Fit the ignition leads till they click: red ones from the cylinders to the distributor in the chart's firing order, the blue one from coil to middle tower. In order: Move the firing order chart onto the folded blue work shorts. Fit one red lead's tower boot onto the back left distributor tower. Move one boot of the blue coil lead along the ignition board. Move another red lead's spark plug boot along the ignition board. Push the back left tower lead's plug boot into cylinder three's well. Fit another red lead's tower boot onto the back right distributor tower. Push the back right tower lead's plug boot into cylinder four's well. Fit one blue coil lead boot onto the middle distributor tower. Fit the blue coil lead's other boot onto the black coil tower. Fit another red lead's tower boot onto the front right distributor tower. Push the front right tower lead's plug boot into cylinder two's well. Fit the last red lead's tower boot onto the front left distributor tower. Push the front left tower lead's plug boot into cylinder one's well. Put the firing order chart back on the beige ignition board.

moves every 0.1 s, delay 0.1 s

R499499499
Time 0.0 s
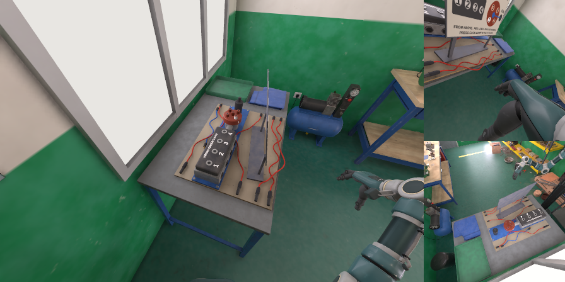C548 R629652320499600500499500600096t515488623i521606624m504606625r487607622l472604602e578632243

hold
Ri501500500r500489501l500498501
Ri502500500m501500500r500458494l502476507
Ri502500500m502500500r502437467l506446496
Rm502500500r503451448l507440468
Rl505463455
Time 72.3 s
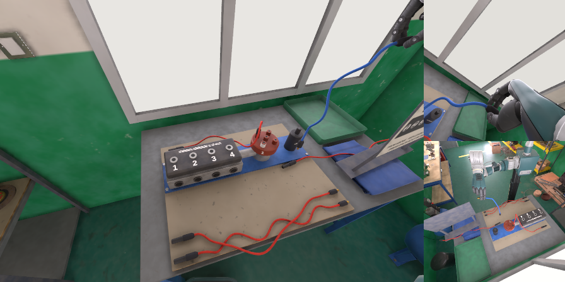C548 R615534362514595527486475596013t514531624i524558626m506559626r490543556l478542551e616551268

hold
R489502492499499501500
R479505485498499501500
R469508477497498502500
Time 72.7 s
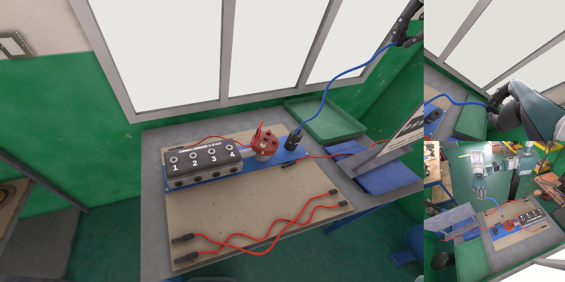C548 R613535360513596526486475596013t514531624i524558626m506559626r490543556l478542551e617552266

R463510473496498503500t504520493i498488496m499490495
R459511471496497503500t504523492i497487495m499488494
R457513472495497503500t504525490i497486494m499487493
R457514473495497504500m500488494
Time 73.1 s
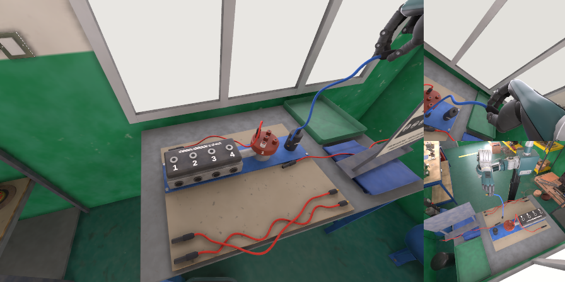C548 R600539351510597523484479596012t515531624i524558626m506559625r490543556l478542551e619554261

R456514475495497504500
R456514476495497503500
R455514478495497503500
R454514479495497504500e499499501
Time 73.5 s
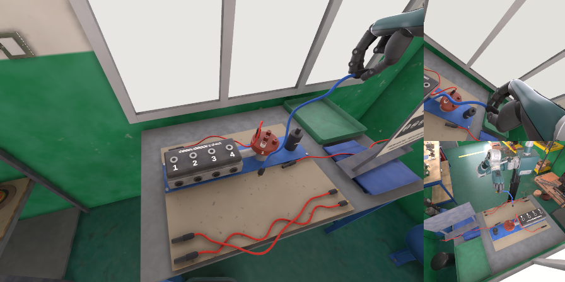C548 R582545341505598517481485597012t515531624i525558626m507558625r490543556l478542551e620555258

R454515480495497504500
R453515481495497503500
R453516483495497503500
R453515484495497503500
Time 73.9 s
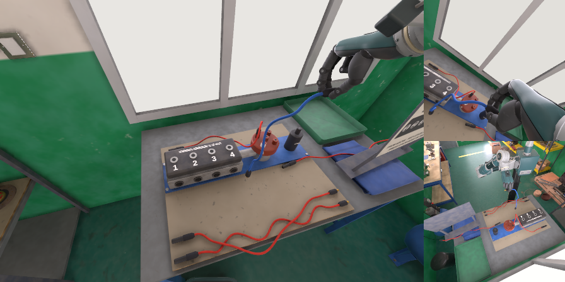C548 R563552332500600510478490597012t515531624i525558626m507558625r490543556l478542551e619555261

R453515483495497503500
R453515483496497504500
R456517483496497504500
R470525486496497502500e498505505
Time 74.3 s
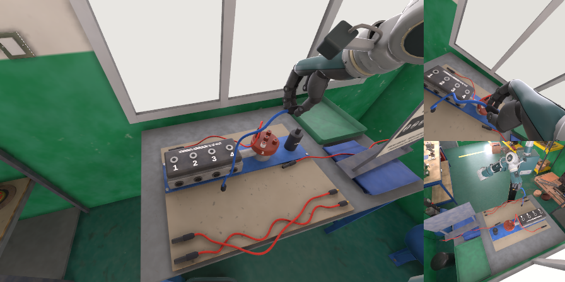C548 R544559326495600503474496596012t515531624i525558626m507558625r490543556l478542551e615556271

R488531490496498501500
R511530496498499500500
R529527501500500498500
R537525504501500497500
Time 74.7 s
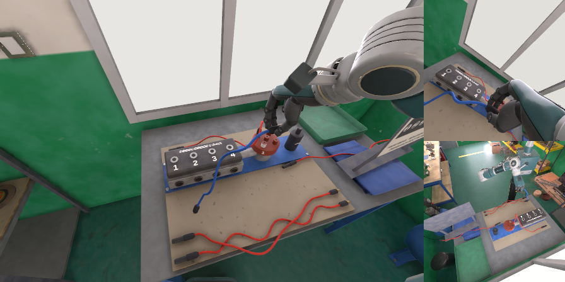C548 R538570322494600498471500596012t515531624i525558626m507558625r490543556l478542551e616559269

R537526504501500497500
R536527505501501498500
R535527505502501497500
R535529505502500497500
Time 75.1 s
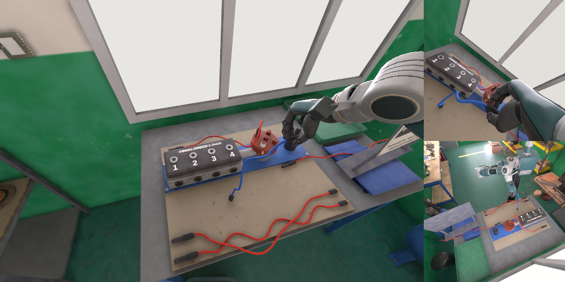C548 R556583324498600499472500596012t515531624i525558626m507558625r490543556l478542551e623559247

R534532505501500497500
R535534505501501497500
R534535505502501497500
R533537505502501497500
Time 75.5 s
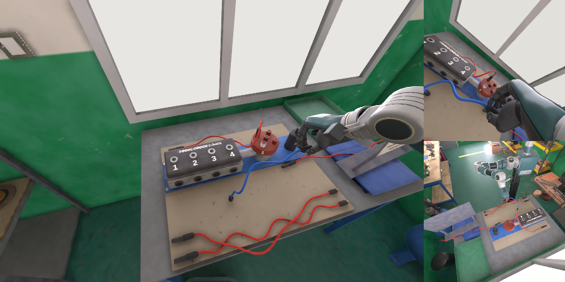C548 R571597327502600501473499596012t515531624i525558626m507558625r490543556l478542551e624555235

R531538505501500497500
R530538505501500497500
R530539505502500497500
R528540505502501497500
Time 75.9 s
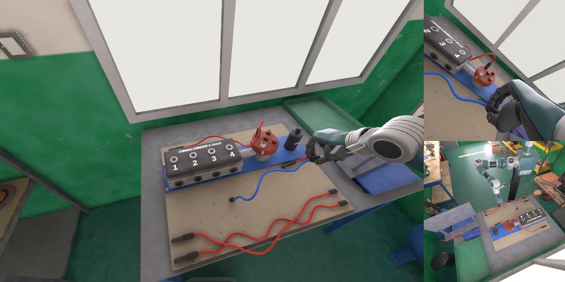C548 R583611329506600502473499596012t515531624i525558626m507558625r490543556l478542551e624554232

R525540504502501497500
R521538504501500497500
R518537503501500497500
R515537503501501497500
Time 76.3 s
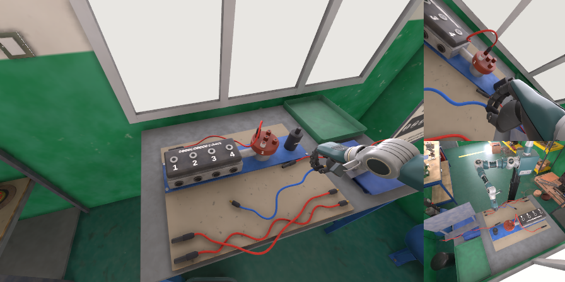C548 R595628332510599504473498596012t515531624i525558626m507558625r490543556l478542551e624555233

R513538503502501498500
R512539503502500498500
R513538502501500497500
R511536502501501497500
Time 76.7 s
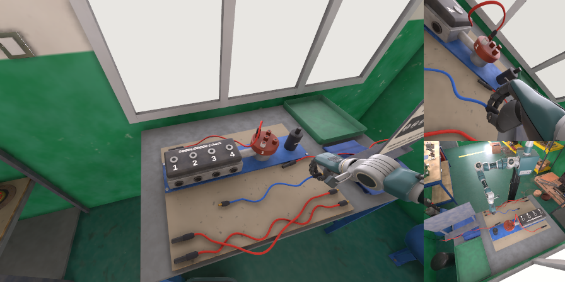C548 R601645333513599506474498596012t515531624i525558626m507558625r490543556l478542551e624560237

R509533502
R505526500t502522492i497488495m499490495
R502518500501500499500t501519493i497489496m499491496
R500515499t501517495i498490497m499492497
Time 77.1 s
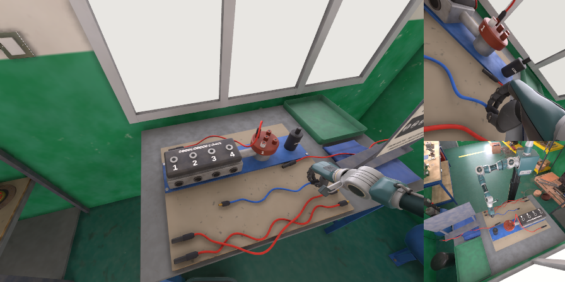C548 R606659334515599506474498597012t515531624i525558626m507558625r490543556l478542551e623566241

R500513499
R499508499
hold
hold
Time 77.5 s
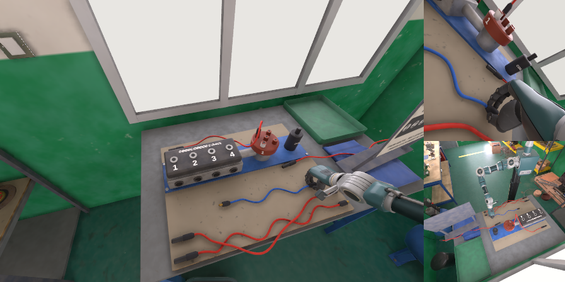C548 R606664335516598507474497597013t514530624i525558626m506559625r490543556l478542551e623569243

hold
Rt501510497i499495498m500496498
Rt501500500i500499500m500499500
Rt500499500i500501500m500501500
Rt500499500i500502500m500502500
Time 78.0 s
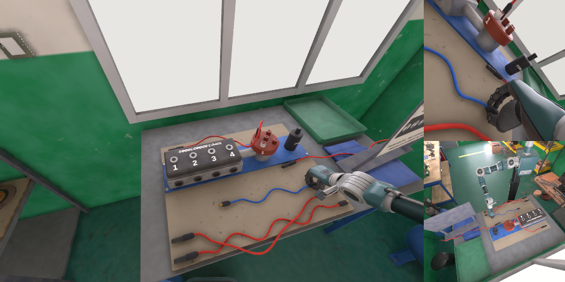C548 R606664335516598507474497597014t514529624i525558626m506559626r490543556l478542551e623569243

Rt500499500i500502500m500503500
Rt500498500i500503500m500503500
Rt500493500i499511500m500509500r500498503l500499503
Rt500494500i499510499r501497504
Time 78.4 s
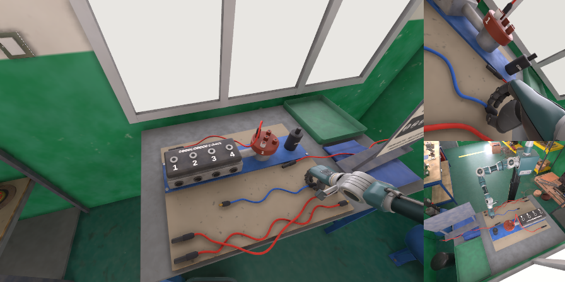C548 R606664335516598507474497597019t514528624i525561626m506562626r490543556l478542551e623569243

Rt500497500r500498506l501498506
Rt501501500i499502500l500499504
Rl500500503
Rr500500502l500500502
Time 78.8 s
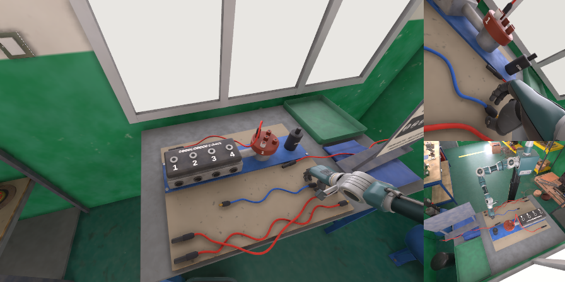C548 R606664335516598507474497597032t514523624i524571625m506570626r490540562l478540556e623569243

Ri500499500r500500502
Rr500500502
R499494499r500500502l501500501
R499485499
R498479501500500501500
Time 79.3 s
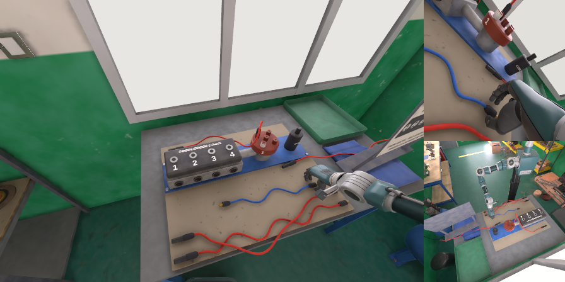C548 R606663335516598507474497597031t515524624i524570626m506570626r490540565l479539559e623569243

R495479505500499502500l500500501
R494484512500497505500
R492492518501495509500
R492497524501494511500
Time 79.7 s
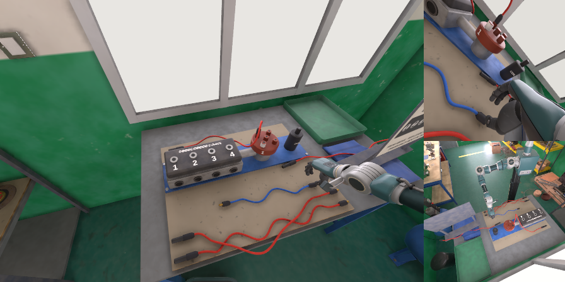C548 R605655339510599507472496596031t515524624i524570626m506570626r490540566l478539560e623566242

R491500527502494512500
R489501530502493513500
R488502531502493514500
R487501532502493514500
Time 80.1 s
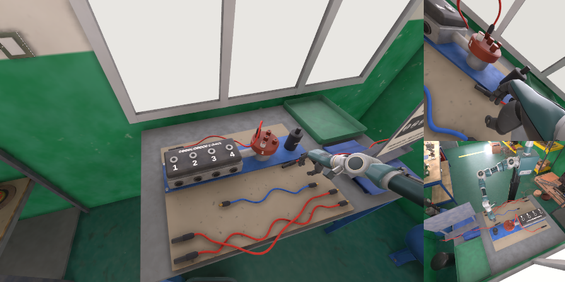C548 R601656351492599510464488593031t515524624i524570626m506570626r490540566l478539560e621573250

R489501526502494512500
R491500518502495509500
R495500508501497505500
R497499502
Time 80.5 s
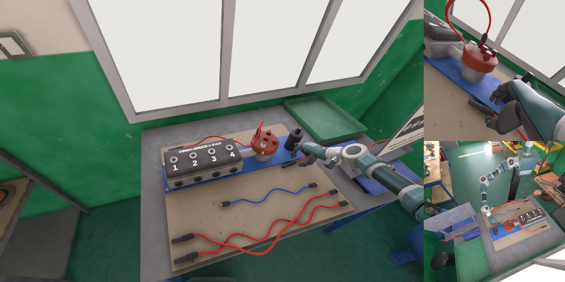C548 R596657361475596511460479589031t515524624i524570626m506570626r490540566l478539560e615584259

hold
hold
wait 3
R500500500
hold
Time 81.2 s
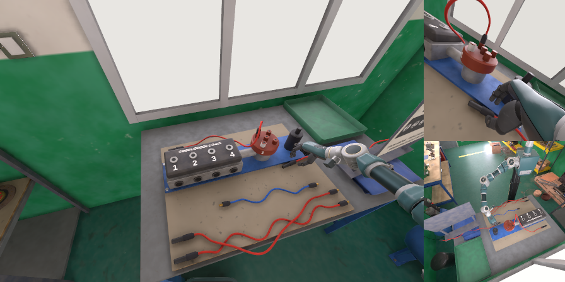C548 R596657361474596511459479589031t515524624i524570626m506570626r490540566l478539560e614585260

hold
hold
R498506499
R498513499
R499517499
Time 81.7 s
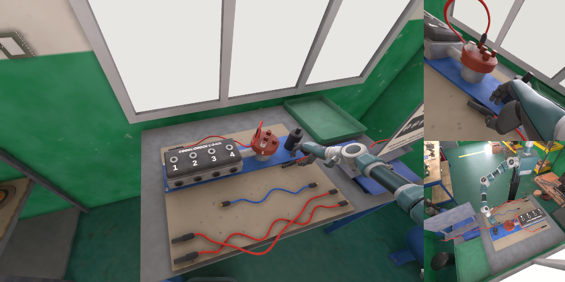C548 R596658362474596511459479589031t515524624i524570626m506570626r490540566l478539560e614586260

R500515498
R501509493
R503502489501500499500
R505501486
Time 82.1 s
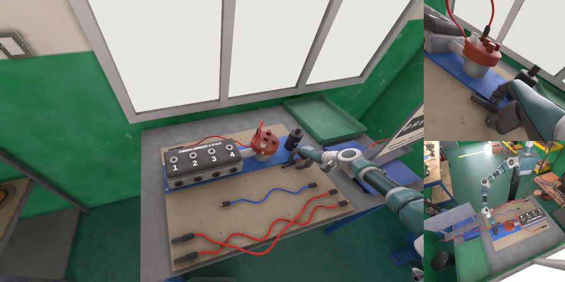C548 R597664361474596511460479589032t515524624i524570626m506571626r490540566l478539560e612589261

R505501487499500499500m500498499e504495494
R502503490496500498500m500497499e502494500
R501505494492500496500m500496499e500493508
R500507497489500495500i500499499m500494499
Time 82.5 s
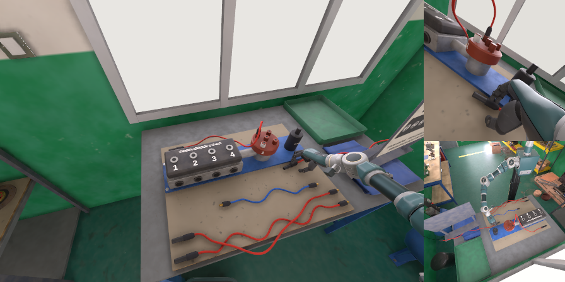C548 R599663357475596510459480589034t515524624i524571626m506574626r490540566l478539560e614587258

R500508497488500495500m500492499
R500509496490500495500i499498499m499492499
R501510494493500496500i499497500m499491499
Ri499497500m499490499
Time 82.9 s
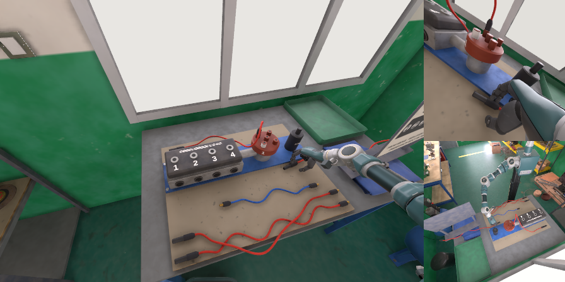C548 R599663358480598499459493591034t515524624i524571625m507574625r490540566l478539560e614585263

Rm499489499
R502510493i499497500
Rm499488499
Ri499497500
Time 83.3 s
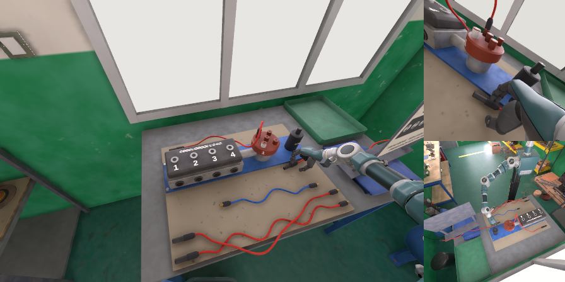C548 R599663358481598498459494591033t515524624i524571625m507574625r490540566l478539560e614584264

R502508493m499487498
R500503496498500497500
R497498498500500495500i500498500m499487498
R491495498501501494500m500488497
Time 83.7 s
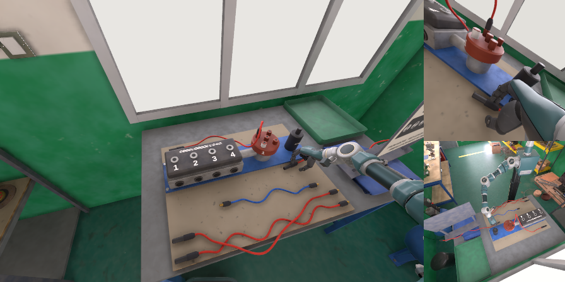C548 R598663358482598498459494591031t515524624i523568625m506571626r490540566l478539560e614584264

R485494496502501494500i501501500
R478494496504501495500i500502500m500502500
R477498495504501495500i500502500m500508502
R479503495503501496500m500509502
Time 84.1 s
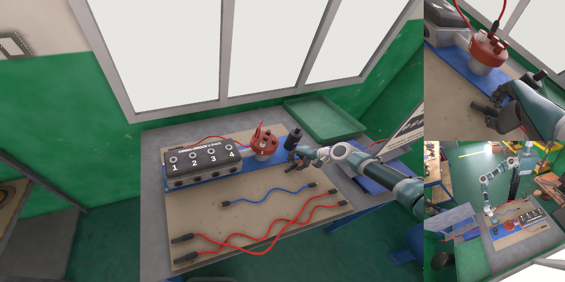C548 R592661357491600502459494591026t515524624i523569625m506562624r490540566l478539560e616580261

R485506496503500497500
R492509497m500503500
R497511497
hold
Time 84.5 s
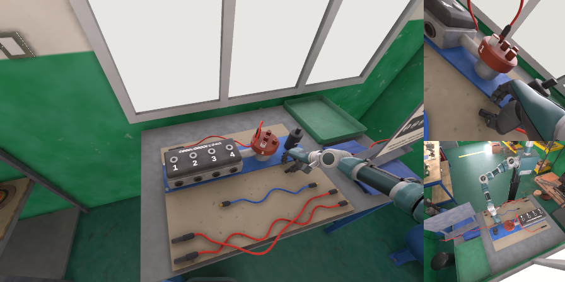C548 R587664356494600505459493591031t515524624i523569625m506569625r490540566l478539560e616580261

Rt500501500
hold
hold
Rt500505500i500497500m500497501
Ri500495500m500496501
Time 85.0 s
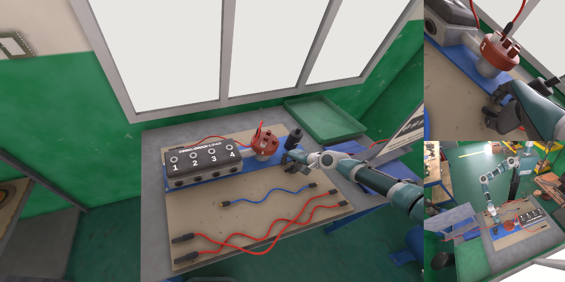C548 R587665356494600505459493591031t515523624i523569625m506569625r490540566l478539560e615581261

Rt500506500m500495500
R498501500t500507500i500495500m500494500
Rt500507499i500495500m500494499
Rt500509499i500495500m500495500
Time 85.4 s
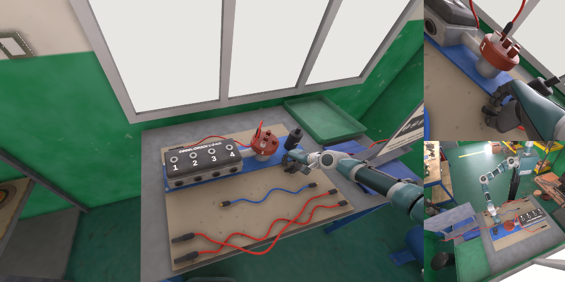C548 R588665357494600505459493591024t515524625i523563625m506563626r490540566l478539560e615581261

Rt500509499i500495500m500495500
Ri500495500m500495500
Rt499508499i500495500m500495500
Rt499502499i500495500m500500499
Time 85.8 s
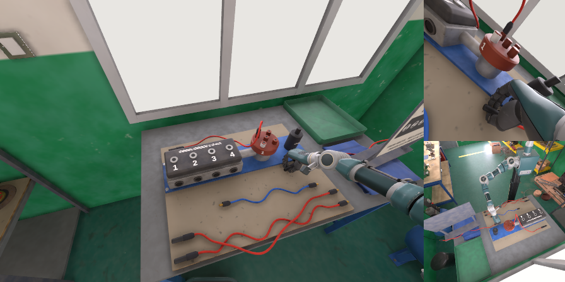C548 R588665357494600505459493591013t515529625i524557626m506557626r490540566l478539560e615581261

Ri500494500m500501499
Rt500511497i499497498m500495498l500500499
Rt502522493i498493496m500490496r500500497l501500498
Rt503532488i497489494m499487494l501500497
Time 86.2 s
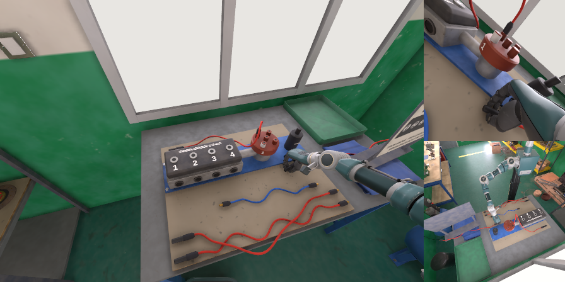C548 R587665357494600505459493591011t515529625i524554626m506556625r490540566l478540559e615581261

Rm499487494r500500497
Rt503529489i497487495r500500497l501500498
Rr500500497l501500498
Rm498487493r500500497l500500498
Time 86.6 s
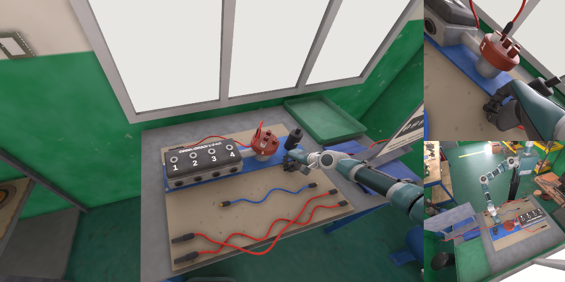C548 R587665357494600505459493591009t515531624i523555625m507556625r490540562l479540556e615581261

Ri498487494r500500497l500500498
hold
Rr500501497l500501498
hold
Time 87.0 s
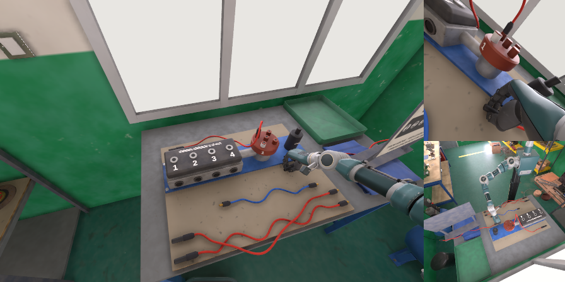C548 R587665357494600505459493591009t515531624i523555625m506556625r490540559l479540554e615581261

hold
Rr500501499l500501499
R498499498
R497495498
R494491497r500502499l500501499
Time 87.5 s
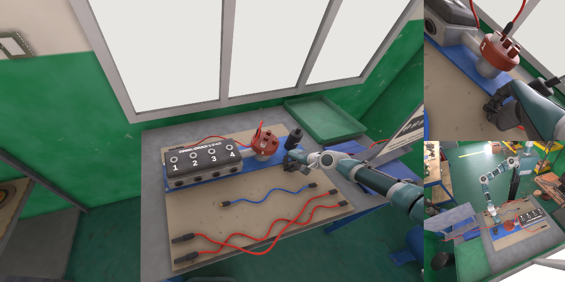C548 R587665356494600505459493591009t515531624i523555625m506556625r490541557l478541552e615581261

R490492495499501500500
R486496493e501495502
R484498493e501494502
R482498493499500500500e500497502
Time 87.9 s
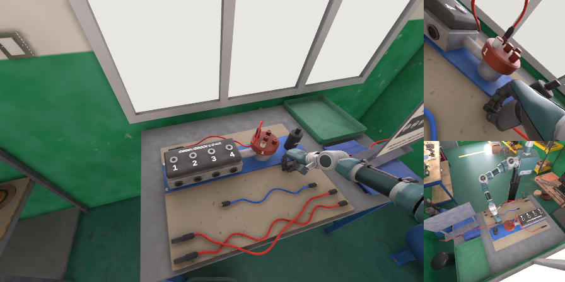C548 R583663354495600504460494592009t516531625i523555625m506554624r490543556l478542551e616578260

R480498492
R480498492499500500500
R481499492
R481499493499500500500
